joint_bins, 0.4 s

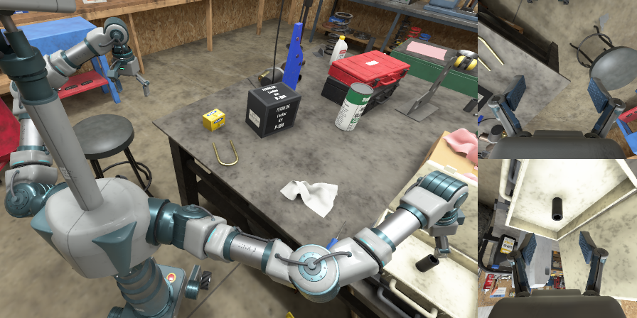R joints 57 121 -40 62 -98 90 -146, 105 -883 1152, 1 -47 -88, 100 5 -2, 70. L joints 130 23 -84 75 -62 115 -120, 478 106 1222, 0 0 -100, 0 100 0, 96. Torso joints 282. Base. Camera -266 -382 1728, 69 6 -72, 15 -99 6

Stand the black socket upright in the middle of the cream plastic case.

126 129 132 128 129 130 128 185 128 128 128 128 128 128 128 255 128 128 128 128
